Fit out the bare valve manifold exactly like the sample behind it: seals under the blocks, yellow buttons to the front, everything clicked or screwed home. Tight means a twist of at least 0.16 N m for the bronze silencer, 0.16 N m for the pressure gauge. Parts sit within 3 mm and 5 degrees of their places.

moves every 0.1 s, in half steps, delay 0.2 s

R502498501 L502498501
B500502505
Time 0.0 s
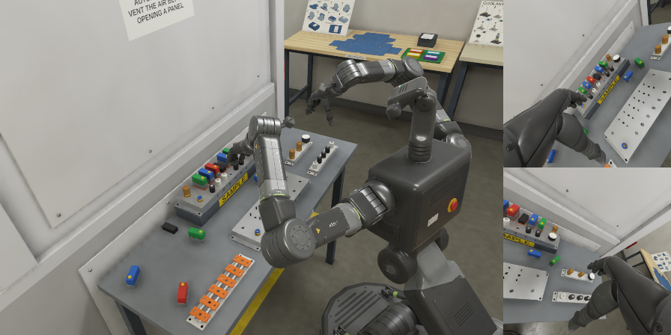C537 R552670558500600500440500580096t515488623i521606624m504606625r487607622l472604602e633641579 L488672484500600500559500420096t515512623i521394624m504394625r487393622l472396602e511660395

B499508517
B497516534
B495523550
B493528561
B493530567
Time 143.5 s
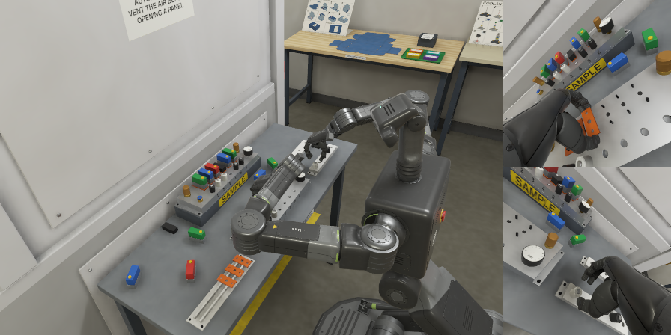C537 R553725571500600500415500553033t515523624i524571625m507571625r490540566l479539559e649676583 L500729513498600500584501446053t515486624i524418626m506418625r490457556l478458551e487684428

hold
R500498496
R499496493
R499496493
Lt500487498i499507499m501507498
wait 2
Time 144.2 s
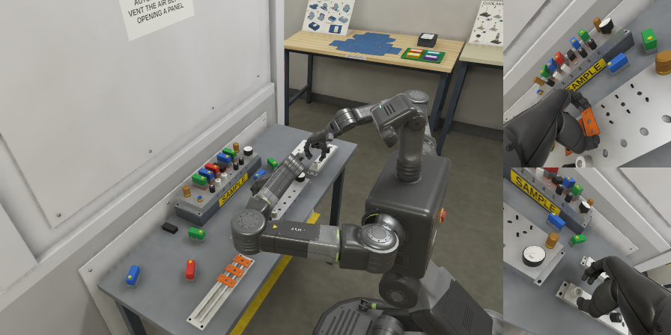C537 R552725570500600500415500553033t515523624i524571625m507571625r490540566l479539559e649676583 L500729513498600500584501446053t515486624i524418626m506418625r490457556l478458551e487684427

R503506497501498498500 L497500497502498495500
R503514497 L495504496504498491500
R503528497 L496508494503498493500
R502534496t500503500i500497500m500498500 L500510496
R503530497t500508500i500491500m500492500 L501512498
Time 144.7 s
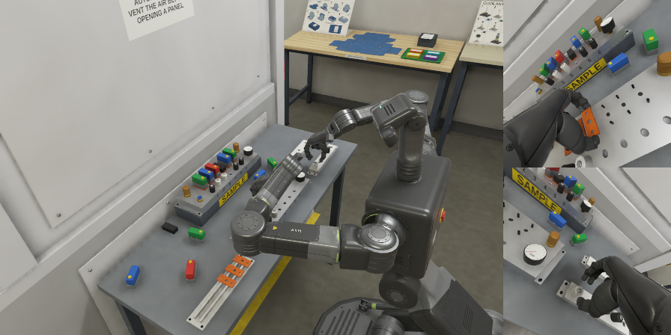C537 R553727570500600500415500552033t515523624i524571625m507571625r490540566l479539559e649677583 L500730512502600501585499447053t515487624i524419625m507419625r490457556l478458551e486685426

R501520498t500511500i500489500m500489500 L503512499
R501508498t501505499i499498499m500498499 L501506498
Rt502515496i499493498m499494498r500500498l500501498
Rt503526490i498489496m499490495r500500497l501500497
Rt503531486i498483494m499485493l501501497
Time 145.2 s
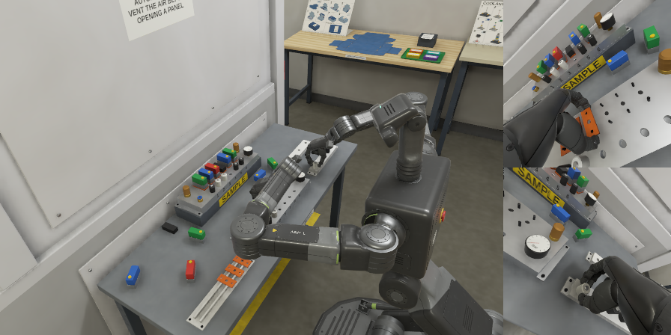C537 R553733570500600500415500552018t515531624i524563625m506564625r490540566l479539559e649678583 L499732512502600502585499447053t514487624i523419625m507418624r490457556l478458551e486686426

Rr500500497l501501497 L502502496
R501496498t503529486i497482493m500485493r500500497 Lt502486499
R501488498t503529487l500500498 Lt502489499m499503500
R499480497r500500497l500500498 Lt502493500i500501500m499500501
R499474497m499484493l500500498 Lt502496500m499499501
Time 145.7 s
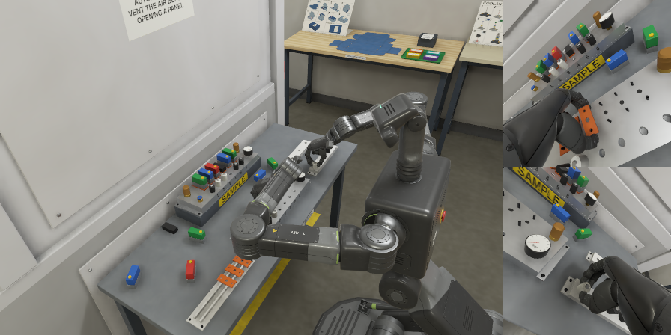C537 R553733570500600500415500552013t515535623i525562625m506563624r490541561l479540555e649678583 L500733512502600502585499447046t514484624i523422625m507424624r490457556l478458551e486687426

R499472497 Lt501497500i500499500m500498501r500500502l501501501
R499474497r500501498l500501498 Lt501498500m500497501r500501503l501502503
R499478497 Lt501498500i500498501r500501504
Lt500499500r500501503l500501503
Rt504529487r499501498l500501499 Lm500497501r500501503l500501503
